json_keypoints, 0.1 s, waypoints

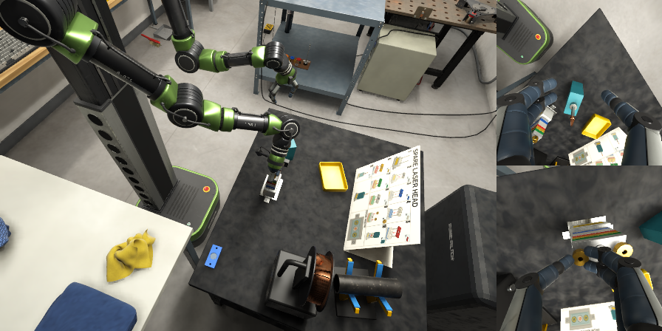R 602 -40 163, 1 4 -100, 6 100 4, 13, tips 0 -16 143, 12 15 145, -12 13 145. L 526 318 254, 0 1 -100, 74 67 0, 66, tips 0 42 145, 12 -41 147, -12 -41 147. Base. Camera 660 -607 1054, -16 54 -83, 94 33 4
{"right": {"points": [600.5, -45.3, 283.0, 600.5, -56.3, 162.4, 602.6, -23.7, 163.8], "thumb": [0.0, -15.7, 143.1], "index": [11.5, 15.3, 145.0], "middle": [-11.5, 13.0, 144.5]}, "left": {"points": [525.7, 317.0, 373.8, 557.6, 346.6, 254.0, 494.2, 288.7, 253.6], "thumb": [0.0, 42.0, 144.9], "index": [11.5, -41.0, 146.6], "middle": [-11.5, -40.9, 146.6]}, "base": [0.0, 0.0, 0.000]}

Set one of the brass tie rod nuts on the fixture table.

{"right": {"points": [604.5, -41.1, 282.6, 608.7, -45.3, 162.3, 593.8, -31.7, 163.0], "thumb": [0.0, 13.0, 127.3], "index": [11.5, -7.1, 134.8], "middle": [-11.5, -6.8, 134.7]}, "left": {"points": [525.9, 317.4, 373.7, 558.0, 347.0, 253.9, 494.3, 288.9, 253.4], "thumb": [0.0, 42.2, 144.9], "index": [11.5, -41.8, 146.6], "middle": [-11.5, -41.7, 146.7]}, "base": [-0.5, -0.3, 0.000]}
